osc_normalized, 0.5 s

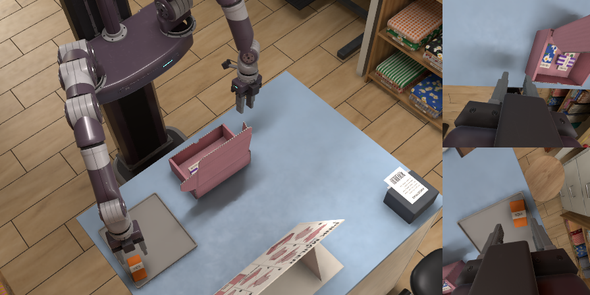R 586 -404 94, 16 -6 -99, -28 -96 1, 60. L 417 187 137, 9 -21 -97, 0 -98 21, 34. Base. Camera 1298 -513 1584, -46 31 -83, 63 77 -7

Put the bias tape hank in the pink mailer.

[0.002, -0.037, -0.402, 0.014, 0.001, 0.000, -0.27, 0.003, 0.002, -0.005, 0.001, 0.002, -0.014, 0.28, 0.000, 0.000, 0.000]
